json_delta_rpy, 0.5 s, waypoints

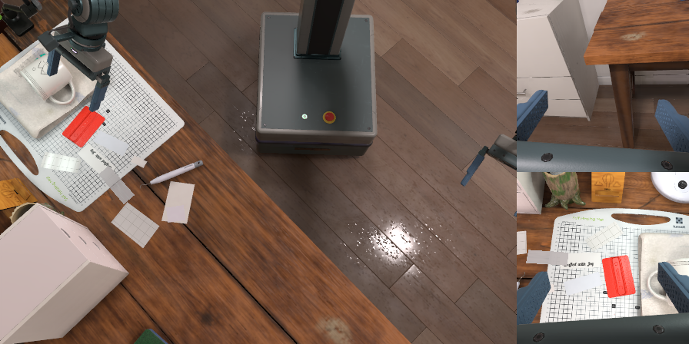R 447 -588 233, 43 -42 -80, -61 -79 9, 110. L 628 299 148, 79 -49 -37, -59 -77 -24, 110. Camera 884 -184 1156, -28 -1 -96, -4 100 0

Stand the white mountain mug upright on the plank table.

{"right": {"position": {"x": -99.4, "y": -143.3, "z": -115.0}, "rotation": {"roll": 21.1, "pitch": 30.9, "yaw": -6.4}}, "left": {"position": {"x": 0.3, "y": 0.1, "z": -0.2}, "rotation": {"roll": -0.1, "pitch": -0.1, "yaw": 0.0}}}
